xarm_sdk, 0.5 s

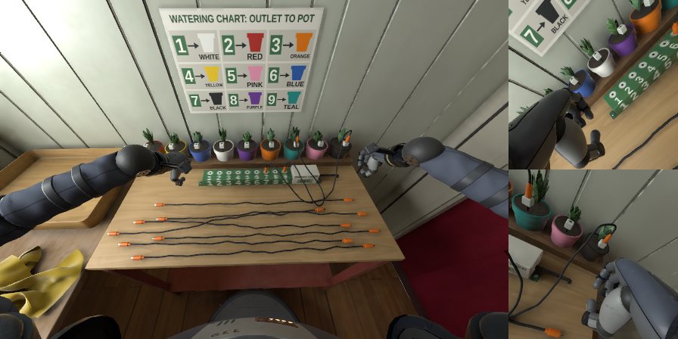R 545 -392 127, 4 6 -100, 99 -14 3, 9, tips 18 30 106, 18 64 108, 6 43 74, -10 40 66, -21 39 59. L 511 243 129, 4 3 -100, -99 15 -4, 10, tips 17 -29 107, 18 -65 108, 7 -44 74, -10 -40 66, -22 -39 59. Base. Head 0 48. Camera 129 0 592, 67 0 -74, 0 -100 0
right.set_servo_cartesian([544.7, -392.0, 127.3, 178.3, -3.6, 81.8])
right.set_gripper_position(79)
right.move_thumb(17.7, 29.8, 106.0)
right.move_index(18.0, 64.3, 107.6)
right.move_middle(6.4, 43.1, 74.2)
right.move_ring(-10.0, 40.3, 66.0)
right.move_little(-21.5, 39.2, 59.1)
left.set_servo_cartesian([510.7, 242.7, 128.9, -177.8, 2.3, -98.4])
left.set_gripper_position(88)
left.move_thumb(17.5, -29.2, 106.8)
left.move_index(17.9, -64.5, 107.7)
left.move_middle(6.6, -43.7, 74.4)
left.move_ring(-9.9, -40.4, 65.8)
left.move_little(-21.6, -39.3, 59.4)
base.move(0.0, 0.0, 0.0)
head.move(-0.1, 48.0)

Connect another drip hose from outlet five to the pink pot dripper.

right.set_servo_cartesian([500.7, -374.0, 84.3, 178.8, 16.2, 89.1])
right.set_gripper_position(84)
right.move_index(18.4, 65.0, 108.0)
right.move_middle(6.4, 43.2, 73.6)
right.move_ring(-10.0, 39.8, 65.8)
right.move_little(-21.0, 39.1, 58.5)
left.set_servo_cartesian([478.1, 339.5, 82.1, -178.8, 18.6, -90.0])
left.set_gripper_position(89)
left.move_thumb(17.8, -29.3, 106.8)
left.move_index(17.7, -64.4, 107.5)
left.move_middle(6.6, -43.8, 73.7)
left.move_ring(-9.9, -40.4, 65.9)
left.move_little(-21.4, -39.3, 59.5)
